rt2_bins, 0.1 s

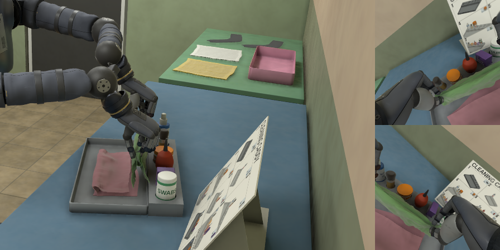R 670 -274 119, -2 8 -100, 96 26 0, 2, tips 16 25 124, 19 41 122, 6 45 63, -10 43 56, -22 42 51. L 617 -79 119, 3 -8 -100, -97 -26 0, 0, tips 16 -39 125, 16 -55 126, 7 -45 63, -10 -43 56, -22 -42 51. Base. Camera 942 -1391 669, -13 92 -37, 98 18 9

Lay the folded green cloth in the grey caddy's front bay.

0 120 126 121 129 124 128 255 128 128 128 128 128 128 128 128 128 128 128 128 128 128 128 120 126 122 129 123 128 255 128 128 128 128 128 128 128 128 128 128 128 128 128 128 128 128 128 128
